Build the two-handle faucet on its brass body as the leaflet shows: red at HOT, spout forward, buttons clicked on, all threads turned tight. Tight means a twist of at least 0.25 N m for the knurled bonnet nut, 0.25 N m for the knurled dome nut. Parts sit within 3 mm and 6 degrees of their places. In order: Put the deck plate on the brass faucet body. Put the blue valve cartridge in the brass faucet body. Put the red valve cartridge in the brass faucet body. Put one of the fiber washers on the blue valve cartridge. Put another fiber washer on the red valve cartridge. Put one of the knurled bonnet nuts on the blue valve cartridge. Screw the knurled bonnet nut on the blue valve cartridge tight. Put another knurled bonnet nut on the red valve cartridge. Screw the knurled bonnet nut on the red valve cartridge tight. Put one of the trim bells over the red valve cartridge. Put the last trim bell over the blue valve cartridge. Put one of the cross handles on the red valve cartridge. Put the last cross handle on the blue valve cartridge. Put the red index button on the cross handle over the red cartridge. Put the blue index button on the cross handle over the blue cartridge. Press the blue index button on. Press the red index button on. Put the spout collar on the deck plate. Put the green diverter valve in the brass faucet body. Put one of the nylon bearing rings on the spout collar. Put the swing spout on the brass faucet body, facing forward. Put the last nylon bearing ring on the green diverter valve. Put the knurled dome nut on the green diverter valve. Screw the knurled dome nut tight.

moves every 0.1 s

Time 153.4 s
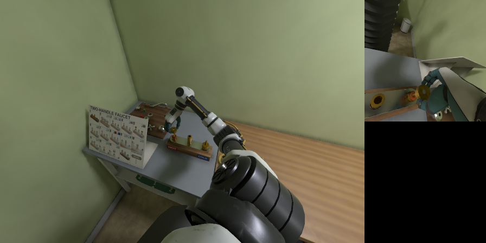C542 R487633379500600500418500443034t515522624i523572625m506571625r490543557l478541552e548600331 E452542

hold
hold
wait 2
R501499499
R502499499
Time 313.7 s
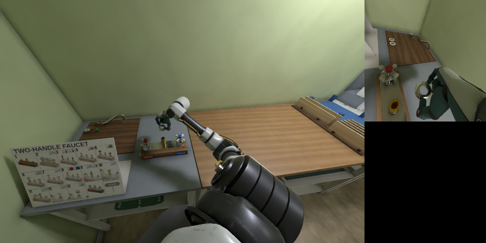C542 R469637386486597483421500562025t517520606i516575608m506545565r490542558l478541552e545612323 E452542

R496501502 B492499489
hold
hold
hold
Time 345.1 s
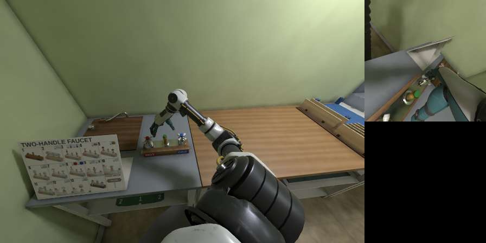C542 R473629370500600500408500460096t515488623i523606624m506606626r490540566l479539559e547605328 E452542

R510495501500496500500t500505502i500492502m500495500
R512496502500496500500t500512501i500484501m500489499
R511499502500497500500i500485501m500489500
R507499500t500512501i500489500m500488500
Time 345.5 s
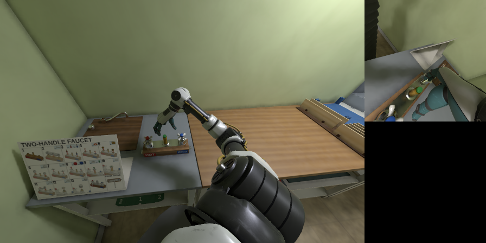C542 R478628371500600499410499455082t515497625i523591625m506596625r490540566l479539559e550601330 E452542

Rt500507499i501489500m500488500
Rt500505499i500489500m500488500
Rt500508499i500496500m500489500
Rt500510500i500497500m500495500
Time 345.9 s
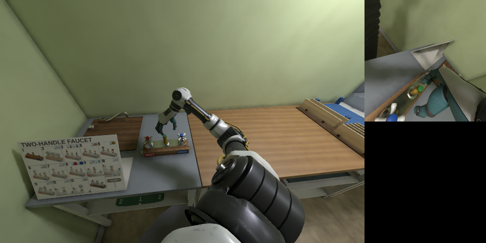C542 R479628371500600499411500455060t515506625i523580626m506582625r490540566l479539559e551601330 E452542

Rt500502500i500497500 B502500503
Rt501513499i500491499m500493498r500500498l500500499 B508500513
Rt500501500i500499500m500499500r499500500l501500500 B516500526
Rt501514498i500495499m500493499r500500498l500500499 B524500540
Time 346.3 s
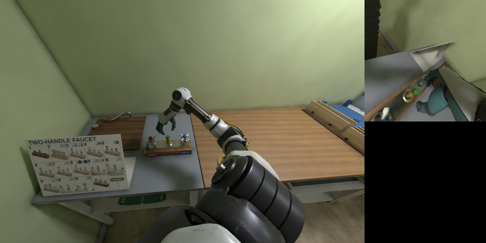C542 R478628371499600500411499455045t516516624i524574625m506576624r490540565l479539559e548601332 E452542

Rt499498500i500504500m500503501r500500501l500500501 B531501552
B537501561
Rm500504501 B542501568
B543502570
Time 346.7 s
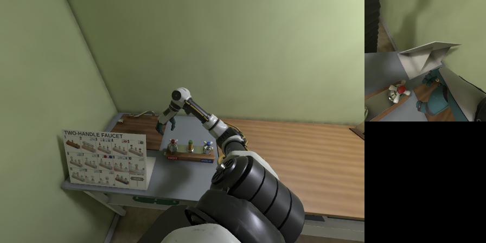C542 R478628371500600499411499455047t515516624i524578625m506578625r490540566l478539560e550601329 E452542

B544503572
B543502571
B539502566
B535502560
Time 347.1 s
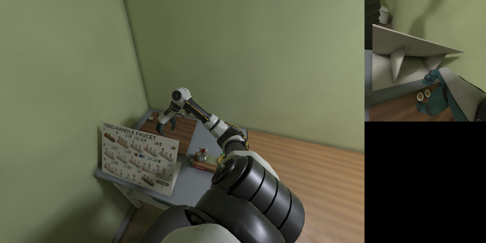C542 R479628370500600499411500455048t515515624i524578625m506579626r490540566l478539560e552601328 E452542

B531501551
B523500538
B515500526
B507500512
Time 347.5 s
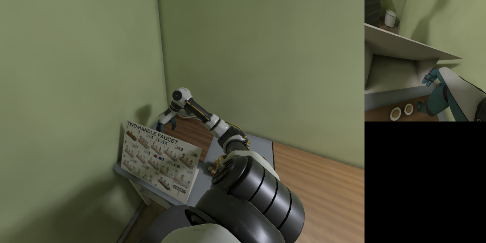C543 R479628370500600499411500455048t515515624i524578625m506579626r490540566l478539560e554600328 E452542

hold
hold
hold
hold
